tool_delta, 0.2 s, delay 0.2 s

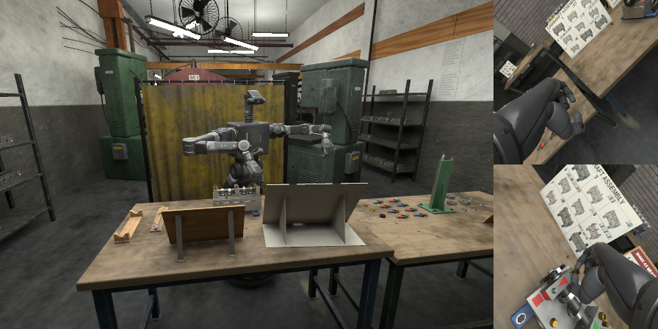R 53 440 1204, 0 100 0, 55 0 -84, 2, tips 18 34 106, 18 58 109, 6 44 63, -10 43 56, -22 42 51. L 537 386 1595, -1 100 -7, 11 7 99, 12, tips 17 -28 107, 18 -66 108, 6 -43 74, -10 -40 66, -22 -39 60. Base. Camera 590, 0 26 97, 100 1 0

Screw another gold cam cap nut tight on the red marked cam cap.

R499500505500500500498t500505498i501494497m500500500r500500500l500500500 L500500500500500500501t500500500i500500500m500499499l500500500 B500500500
